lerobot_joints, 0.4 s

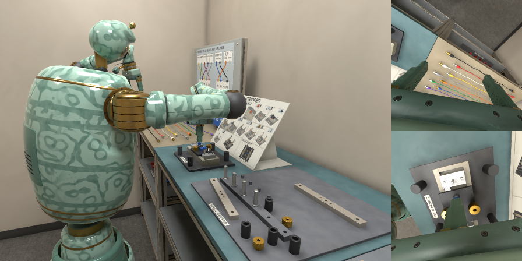R joints 102 23 -87 99 -127 114 -32, 491 -68 88, 0 0 -100, 94 -35 0, 0. L joints 156 69 -107 127 158 -123 101, 378 299 273, 21 0 -98, -1 100 0, 110. Torso joints 250. Base. Camera -214 -864 388, 63 74 -24, 76 -65 0
{"right_j1.pos": 101.9, "right_j2.pos": 23.5, "right_j3.pos": -87.1, "right_j4.pos": 98.8, "right_j5.pos": -126.5, "right_j6.pos": 113.7, "right_j7.pos": -31.6, "right_grip.pos": 0, "left_j1.pos": 155.9, "left_j2.pos": 69.4, "left_j3.pos": -107.1, "left_j4.pos": 127.4, "left_j5.pos": 158.1, "left_j6.pos": -123.1, "left_j7.pos": 100.9, "left_grip.pos": 100, "t1.pos": 250.1, "forward.pos": 0.0, "left.pos": 0.0, "turn_left.pos": 0.0}

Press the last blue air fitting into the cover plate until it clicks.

{"right_j1.pos": 101.3, "right_j2.pos": 23.4, "right_j3.pos": -87.4, "right_j4.pos": 98.7, "right_j5.pos": -126.9, "right_j6.pos": 113.1, "right_j7.pos": -31.3, "right_grip.pos": 0, "left_j1.pos": 155.9, "left_j2.pos": 69.4, "left_j3.pos": -107.1, "left_j4.pos": 127.4, "left_j5.pos": 158.1, "left_j6.pos": -123.1, "left_j7.pos": 100.9, "left_grip.pos": 100, "t1.pos": 250.1, "forward.pos": 0.0, "left.pos": 0.1, "turn_left.pos": 0.0}
